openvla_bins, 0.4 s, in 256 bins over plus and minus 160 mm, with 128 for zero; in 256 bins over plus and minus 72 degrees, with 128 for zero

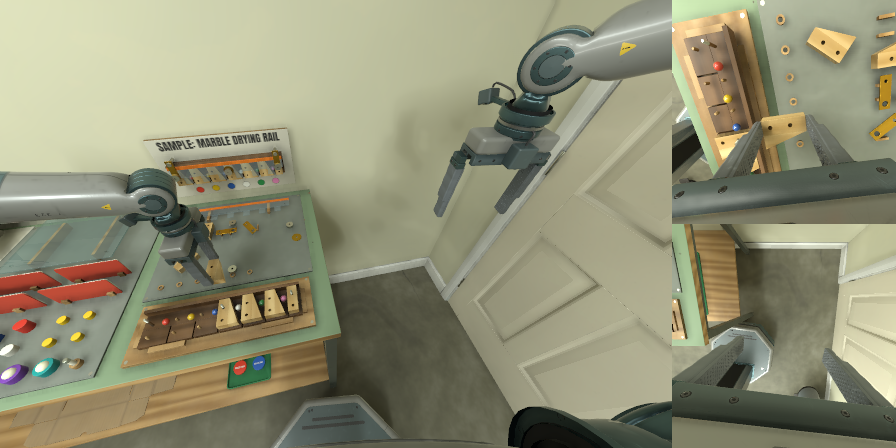R 290 -34 482, 0 70 71, 100 -5 5, 128. L -337 119 601, 0 69 73, -19 -71 67, 69. Base. Camera 598, 0 -70 -72

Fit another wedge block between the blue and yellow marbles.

128 128 128 128 128 128 255 124 172 81 128 127 127 118 128 128 128
